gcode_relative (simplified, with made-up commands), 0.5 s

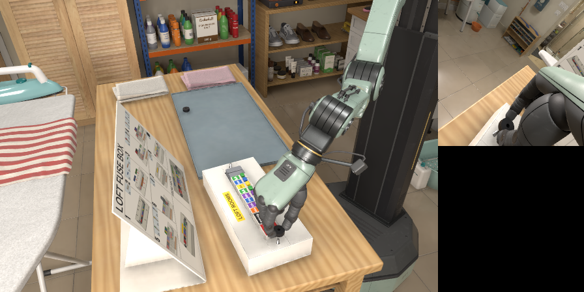R 788 250 113, 4 -2 -100, 99 -10 4, 9, tips 21 36 149, 21 75 150, 9 54 76, -13 52 67. Base. Camera 1196 627 735, -46 -66 -59, -80 60 -5

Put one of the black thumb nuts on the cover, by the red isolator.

G91 G1 X-0.4 Y-0.1 Z-10.6 A0.7 B0.1 C-0.5 S0.0
